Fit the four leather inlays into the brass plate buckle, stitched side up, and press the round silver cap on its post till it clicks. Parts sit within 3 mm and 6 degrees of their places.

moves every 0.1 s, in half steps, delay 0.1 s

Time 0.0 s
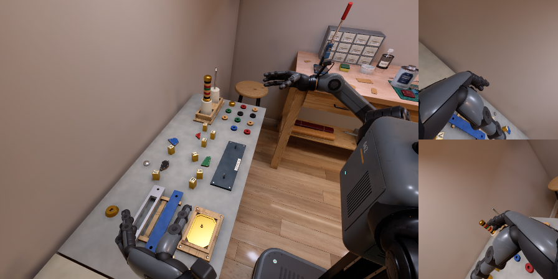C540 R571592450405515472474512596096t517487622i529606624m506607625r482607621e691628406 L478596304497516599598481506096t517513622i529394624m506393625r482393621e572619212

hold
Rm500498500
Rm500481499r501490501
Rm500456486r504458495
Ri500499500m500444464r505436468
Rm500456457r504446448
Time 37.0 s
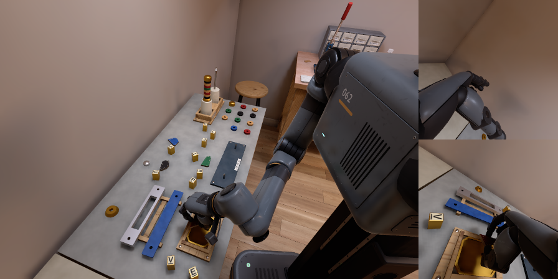C540 R495653331500600500422500562008t517528608i525562609m506544569r487541562e575623381 L470557255460516590588481543096t517513622i529394623m506393625r482393621e592581205

R500516500
R500518500498502500500
R500514500
R500510500
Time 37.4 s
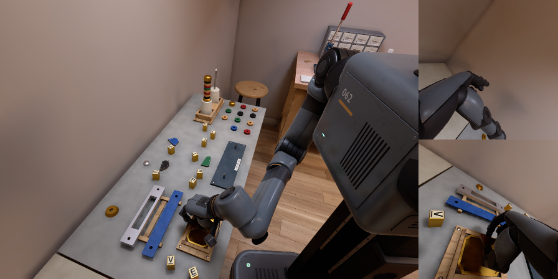C540 R495657331500600499423501563008t517528608i525562609m506544569r487541562e576623381 L470557255460516590588481543096t517513622i529394623m506393625r482393621e592581205

R500512502
R500512502498500500500
R500510500
R500508500
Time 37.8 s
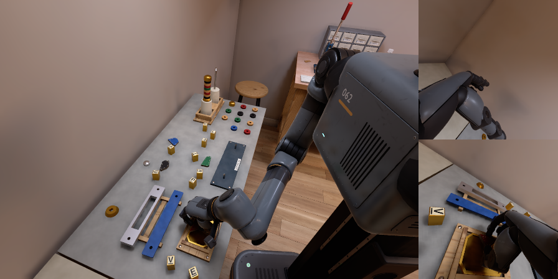C540 R495659331499600498423501563008t517528608i525562609m506544569r487541562e576623382 L470557255460516590588481543096t517513622i529394623m506393625r482393621e592581205

R500508500
R500506500
R500504500
R500504500
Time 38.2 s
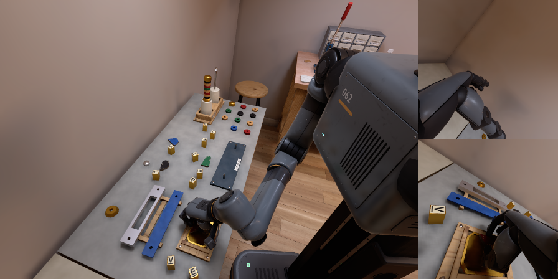C540 R495661331499600498423501564008t517528608i525562609m506544569r487541562e577623382 L470557255460516590588481543096t517513622i529394623m506393625r482393621e592581205

hold
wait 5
R502500500
R504500499
R504500499
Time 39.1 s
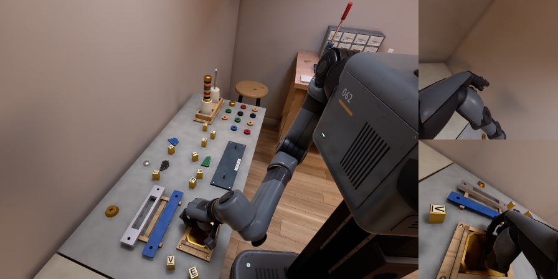C540 R495661331499600498423501563008t517528608i525561609m506544569r487541562e577623382 L470557255460516590588481543096t517513622i529394623m506393625r482393621e592581205

hold
R502500500
hold
R500502500
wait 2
Rt501501499i500498499
Rt501500500i500499500
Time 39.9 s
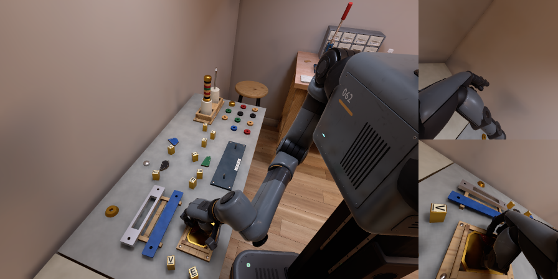C540 R496661331499600498423501564008t517528608i525561609m506544569r487541562e577623382 L470557255460516590588481543096t517513622i529394623m506393625r482393621e592581205

Rt500499500i500501500
hold
Rt499498500i500502500
Rt499497500i500503500
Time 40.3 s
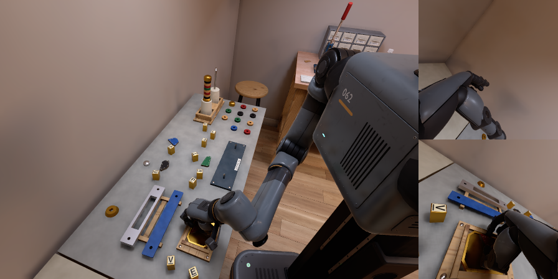C540 R496661330499600498423501563010t517527608i525562609m506544569r487541562e577623382 L470557255460516590588481543096t517513622i529394623m506393625r482393621e592581205

Rt500496500i501504500
Ri500505501
Rt501500500
Ri500503501
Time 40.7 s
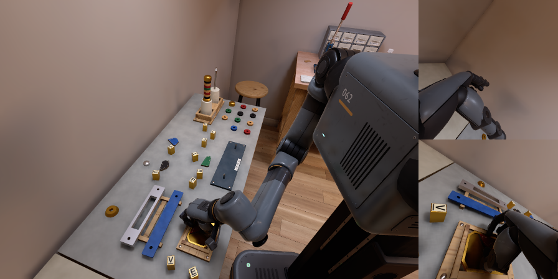C540 R496661330499600498423501563015t517523608i526565608m506544569r487541562e577623382 L470557255460516590588481543096t517513622i529394623m506393625r482393621e592581205

Rt500502500
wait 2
R499500496504500501500
R496498493509500504500
R494498491510500506500
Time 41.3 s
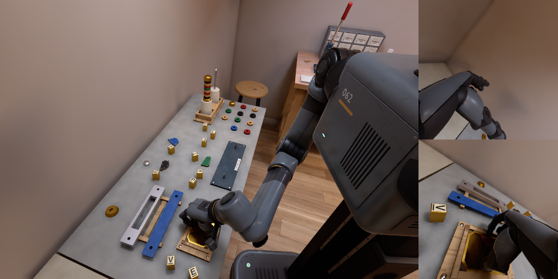C540 R496661330499600499423500564014t517525608i526567609m506544569r487541562e577623381 L470557255460516590588481543096t517513622i529394623m506393625r482393621e592581205

R492498490508500506500m500500501
R490498490506500507500m500500503r500499503
R488500492506500507500m500500504r500499504
R487500497504500507500m500500504
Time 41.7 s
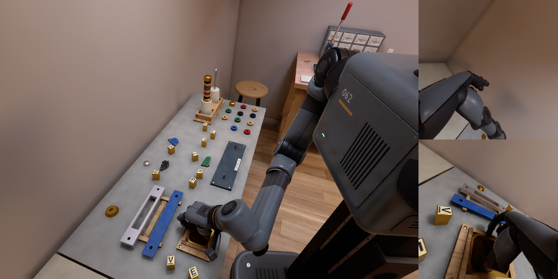C540 R494661328494600505423492563015t517525608i526568609m506544570r487541562e574623379 L470557255460516590588481543096t517513622i529394623m506393625r482393621e592581205

R488500501503500505500m500500503r500500502
R493502504r500500501
R495502505r500500501
R496500509
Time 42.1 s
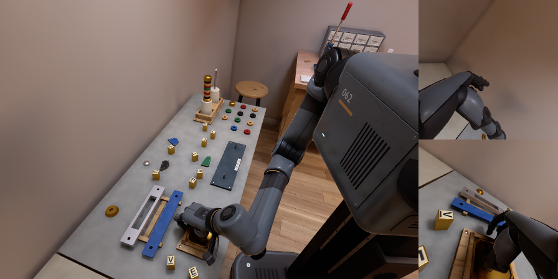C540 R491661328490599508423488563015t517525608i526568609m506544574r487540566e572622379 L470557255460516590588481543096t517513622i529394623m506393625r482393621e592581205

R498498511
R500500510
R502500510
R504500509
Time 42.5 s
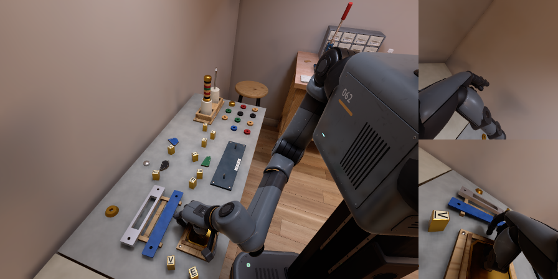C540 R491661330490599508423488563015t517525608i526568609m506544574r487540567e573622380 L470557255460516590588481543096t517513622i529394623m506393625r482393621e592581205

R504500509e499500513
R502500508
R501500506
R503502505
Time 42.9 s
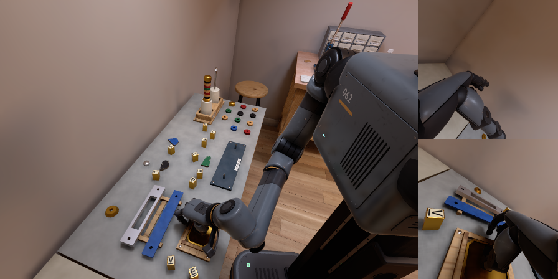C540 R491661332490599508423487563015t517525608i526568609m506544574r487540567e573623382 L470557255460516590588481543096t517513622i529394623m506393625r482393621e592581205

R503500503
hold
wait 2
R500498498t501500500
R501494496
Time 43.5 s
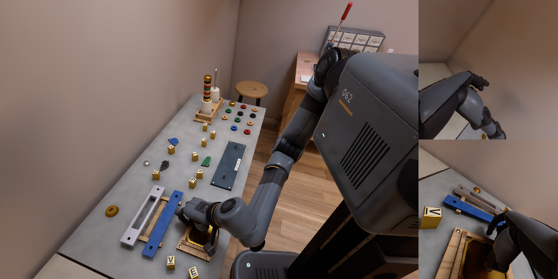C540 R492661333490599508423488563015t517525608i526568609m506544574r487540567e573623383 L470557255460516590588481543096t517513622i529394623m506393625r482393621e592581205

R501484496497500497500
R502476500495500495500
R509472512494496493500
R516470525494492491500t499500500
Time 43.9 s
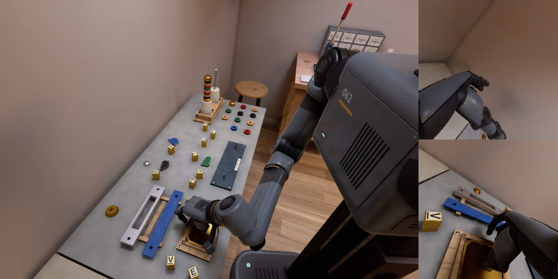C540 R492658332492600506423490563015t518525608i526568609m506544574r487540567e573623382 L470557255460516590588481543096t517513622i529394623m506393625r482393621e592581205

R517478529494492491500
R514488526497494495500
R511492522497494497500
R513494522497494495500
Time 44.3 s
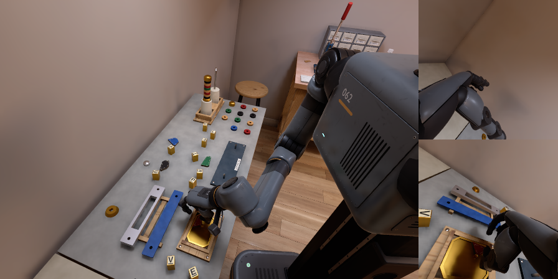C540 R496653337497600502419497559015t517525608i526568609m506544574r487540567e577623387 L470557255460516590589481543096t517513622i529394623m506393625r482393621e592581205

R509496514
R504498507
R501500504
hold
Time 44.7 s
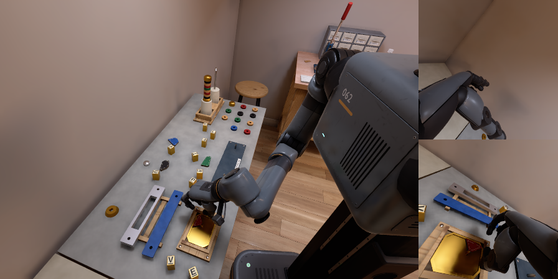C540 R497652341500600500418500557015t517525608i526568609m506544574r487540567e580623390 L470557255460516590589481543096t517513622i529394623m506393625r482393621e592581205

hold
hold
hold
R502504500500500502500
R502510500503498503500
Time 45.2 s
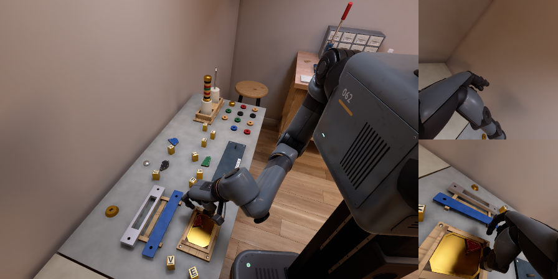C540 R497652341499600500418499557015t517525608i526568609m506544574r487540567e580623390 L470557255460516590588481543096t517513622i529394623m506393625r482393621e592581205

R502516498506498507500
R499518496507500511500
R500520498506500509500
R502520498506500507500
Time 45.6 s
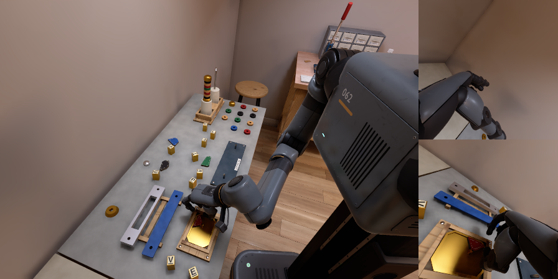C540 R497656340494600504418492556015t517525608i526568609m506544574r487540567e580623391 L470557255460516590588481543096t517513622i529394623m506393625r482393621e592581205

R502520500503500505500
R500518500501500504500
R500514500
R500508500
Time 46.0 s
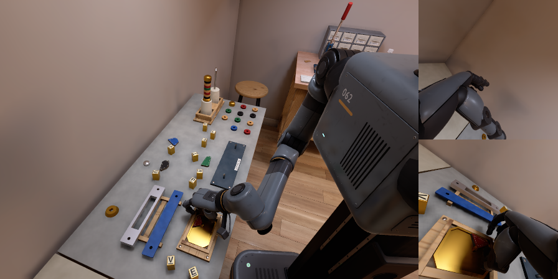C540 R497660340490599507418488556015t517525608i526568609m506544574r487540567e581623392 L470557255460516590588481543096t517513622i529394623m506393625r482393621e592581205

R496504499e493498504
R494502499
R494500499
R495500497
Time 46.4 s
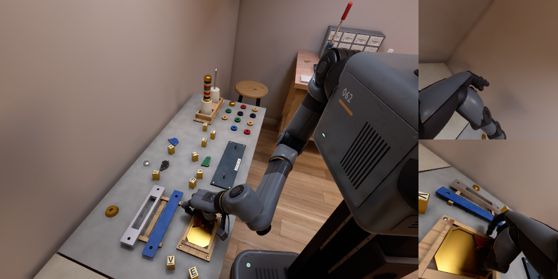C540 R497661340490599507418488556015t517525608i526568609m506544574r487540567e580623392 L470557255460516590588481543096t517513622i529394623m506393625r482393621e592581205

R497498497
R497498497
hold
hold
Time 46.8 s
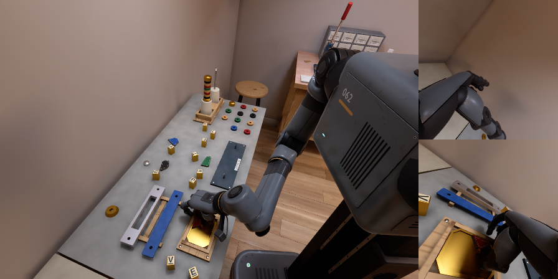C540 R496661339490599507418488556015t517525608i526568609m506544574r487540567e579623391 L470557255460516590588481543096t517513622i529394623m506393625r482393621e592581205

hold
R500500500
R498498498
hold
hold
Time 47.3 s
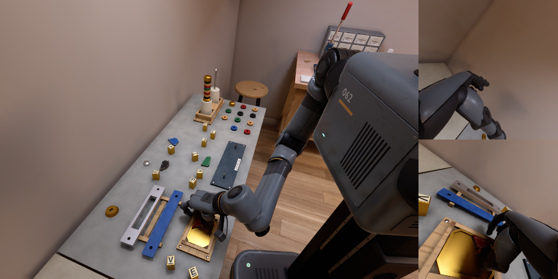C540 R496660339490599507418488556015t517525608i526568609m506544574r487540567e579623391 L470557255460516590588481543096t517513622i529394623m506393625r482393621e592581205

hold
R500488502t500495500i500505500
R499476504t500493500i500507500
R493466514
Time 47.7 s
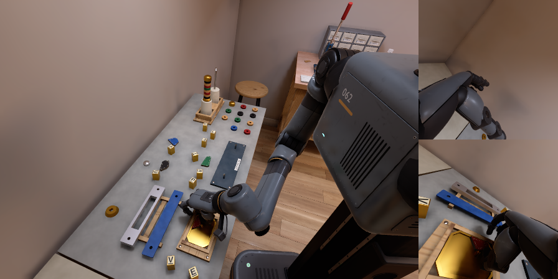C540 R495659339490599507418488556018t517523608i526570609m506544574r487540567e579623391 L470557255460516590588481543096t517513622i529394623m506393625r482393621e592581205

R487460523500496500500
R477464544500492498500
R467476565499488496500e492490549
R460488577497486495500e495486561
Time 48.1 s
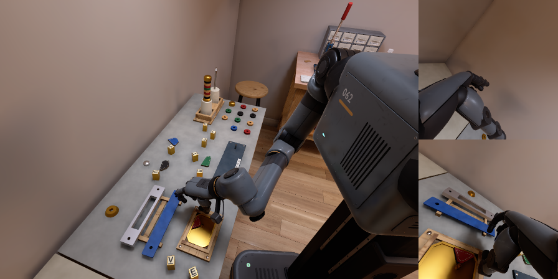C540 R491651347491599506416489552025t517518608i527575609m506544574r487540567e578622395 L470557255460516590588481543096t517513622i529394623m506393625r482393621e592581205

R457496581497484495500e499482562
R457500583499484496500e501480559
R457502583499484496500e500478557
R455502584497482497500e498476556
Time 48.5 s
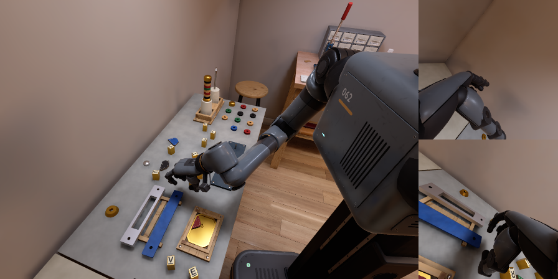C540 R482650365494600503409493542025t517518608i527575609m506544574r487540567e577618408 L470557255460516590588481543096t517513622i529394623m506393625r482393621e592581205

R455500582497482497500e495474552
R457500583499484494500e492472547
R457500583499484494500e490470545
R457502581499484496500
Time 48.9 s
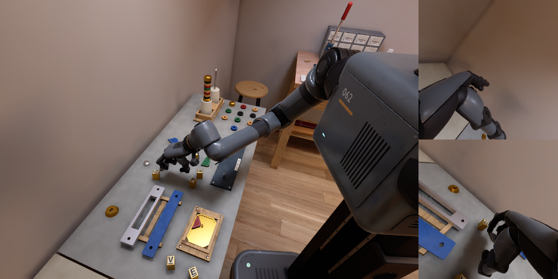C540 R472650383498600501404497529025t517518608i527575609m506544574r487540567e576613419 L470557255460516590588481543096t517513622i529394623m506393625r482393621e592581205

R460504577499486496500
R466508567500490498500
R473510553500494498500
R482512539
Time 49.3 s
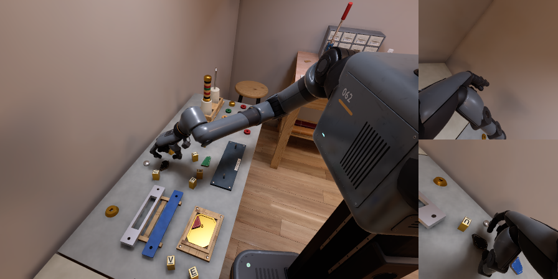C540 R464651399500600500402500520025t517518608i527575609m506544574r487540567e573607427 L470557255460516590588481543096t517513622i529394623m506393625r482393621e592581205

R487510525500498500500
R493508514
R497504507
R498502502
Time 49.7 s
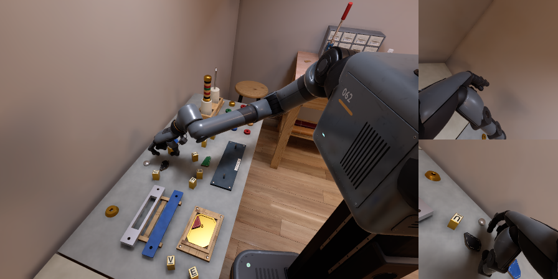C540 R461653404500600500402500519025t517518608i527575609m506544574r487540567e571605428 L470557255460516590588481543096t517513622i529394623m506393625r482393621e592581205

hold
hold
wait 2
R499506496
R498514492
